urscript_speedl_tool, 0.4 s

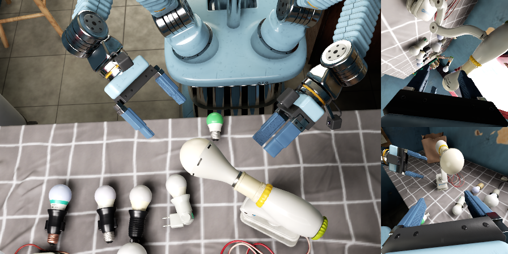R -116 759 391, 64 53 -56, -60 -10 -79, 94. L 93 796 336, -71 33 -62, 19 -75 -63, 70. Camera 1731, -7 90 43, 100 8 0

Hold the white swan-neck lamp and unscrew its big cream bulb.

speedl(in_tool([0.048, 0.046, 0.023, 0.22, 0.39, 0.94]), a=5) # right
rq_move(0) # right
speedl(in_tool([0.006, 0.040, 0.049, -0.75, 0.07, 0.48]), a=5) # left
rq_move(65) # left
